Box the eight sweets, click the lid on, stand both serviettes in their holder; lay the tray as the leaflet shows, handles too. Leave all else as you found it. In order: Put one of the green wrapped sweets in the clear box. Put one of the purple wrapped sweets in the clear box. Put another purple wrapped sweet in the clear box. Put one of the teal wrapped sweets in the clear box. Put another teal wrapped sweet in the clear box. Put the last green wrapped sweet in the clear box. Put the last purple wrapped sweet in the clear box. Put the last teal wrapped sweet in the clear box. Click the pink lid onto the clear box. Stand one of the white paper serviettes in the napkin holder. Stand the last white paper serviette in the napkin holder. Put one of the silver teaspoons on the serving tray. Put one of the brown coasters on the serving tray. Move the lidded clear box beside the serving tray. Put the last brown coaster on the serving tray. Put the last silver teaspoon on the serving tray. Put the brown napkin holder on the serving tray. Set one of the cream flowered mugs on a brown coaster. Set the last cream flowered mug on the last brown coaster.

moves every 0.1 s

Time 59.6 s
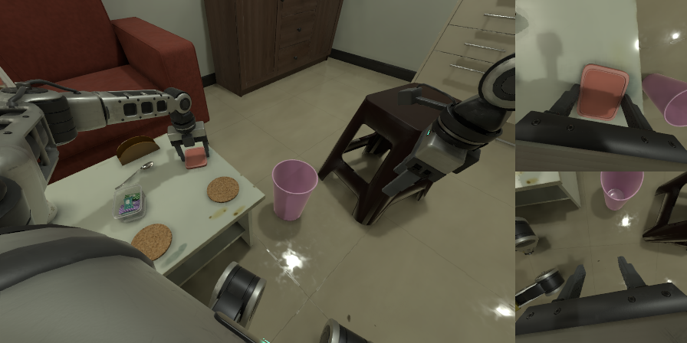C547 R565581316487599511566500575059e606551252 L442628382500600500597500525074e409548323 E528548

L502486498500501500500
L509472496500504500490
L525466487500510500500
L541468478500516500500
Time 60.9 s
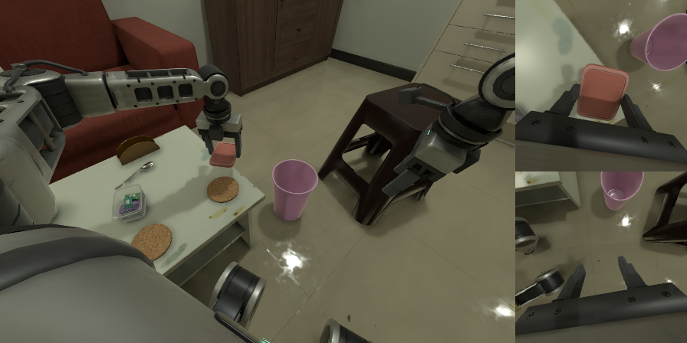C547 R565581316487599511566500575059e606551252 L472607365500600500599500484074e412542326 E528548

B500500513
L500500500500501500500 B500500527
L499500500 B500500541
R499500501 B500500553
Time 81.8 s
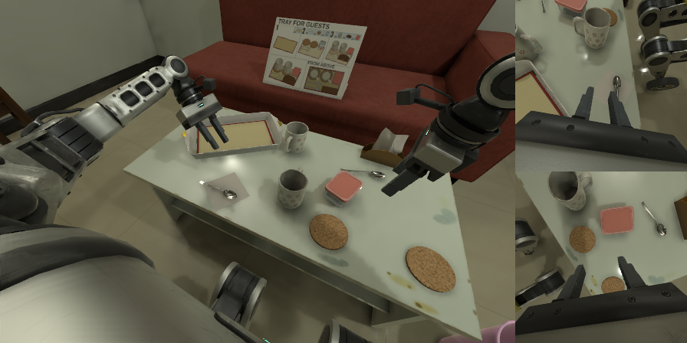C547 R565581317487599511566500575059e606552252 L472597363550577460437500422028e413561320 E528548

B500500552
B500500544
L501500500 B500500535
L501500500500501500500 B500500525
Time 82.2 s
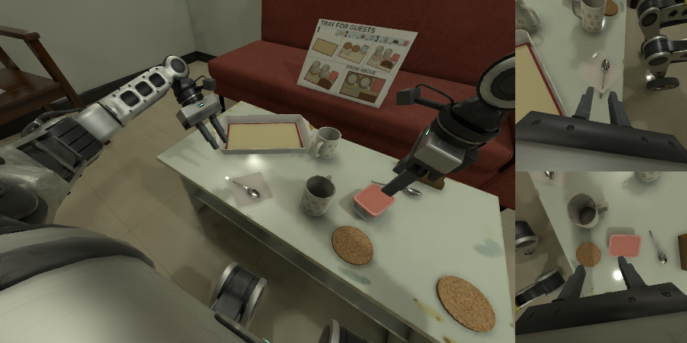C547 R565581317487599511566500575059e606552252 L472597363550577460437500422028e413561320 E528548

B500500514
R501500499 L501500501
hold
hold
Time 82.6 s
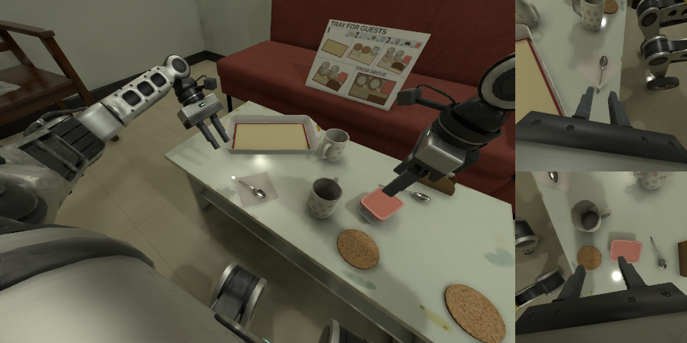C547 R565581316487599511566500575059e606552252 L472597363550577459436500423028e413561321 E528548

hold
R485506506501500501497 L510510499502508502494
R469513512503500503490 L522521497504518504481
R454520517504499505500 L533532497506526505500
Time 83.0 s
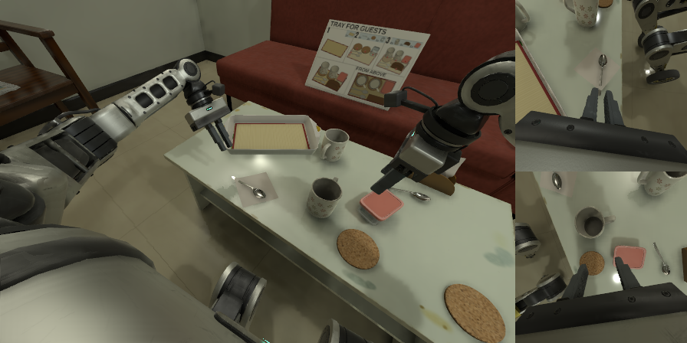C547 R559584319485598513566500575049e603554254 L477601363542579455427500432007e420562324 E528548

R444523521504499505494 L537536497508530506493
R440525523505499505500 L534533497507528505500
R440525523506500506493 L525524499506521503500
R439525523505500506500 L513513500504511501500
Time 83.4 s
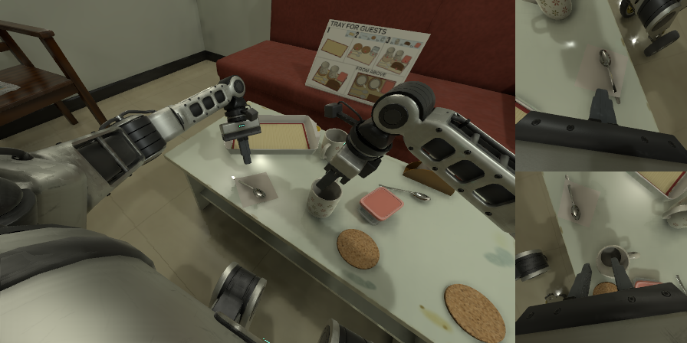C547 R533594328477595519565500576036e590561264 L491615362517586452406500466000e440564329 E528548

R439525524505499506494 L504504500
R439525524506499506500
R442524522506499506496 L500500500500500500500
R451520519505500505500
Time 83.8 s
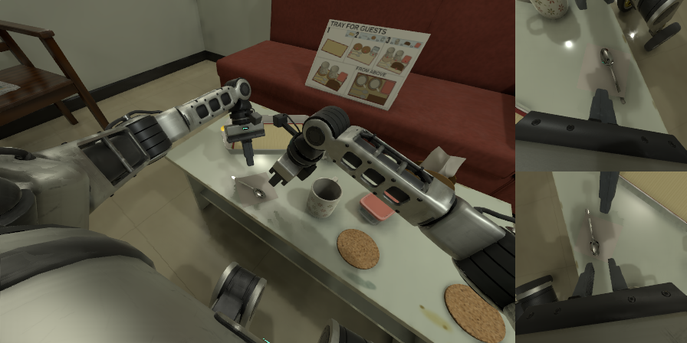C547 R509604337470592525564500577026e571567271 L492616362516587452405500469000e442565329 E528548

R463515514503500504500
R480508508
R495503503501500501500
hold
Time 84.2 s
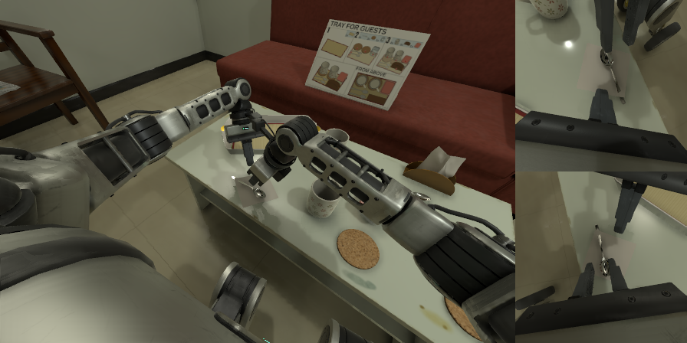C547 R496609342465589528564500577026e563569273 L492616362515587452405500469000e442565329 E528548

hold
R494515506 L501505498
R488530512501500500500 L501510496
R486534512 L502513496
